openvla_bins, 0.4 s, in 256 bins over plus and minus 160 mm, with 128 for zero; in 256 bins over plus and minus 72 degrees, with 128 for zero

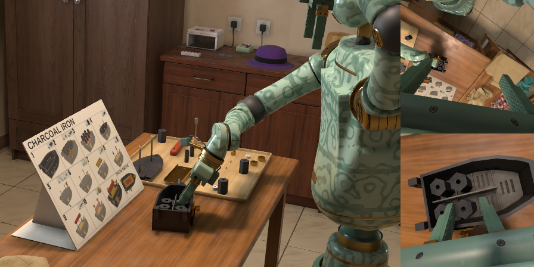R -46 178 1838, -55 81 19, 7 -19 98, 40. L 252 -214 1499, -11 94 34, 0 34 -94, 110. Base. Camera 1635, 6 -94 -33

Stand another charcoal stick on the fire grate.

129 119 125 128 128 128 91 128 128 128 128 128 128 255 128 128 128
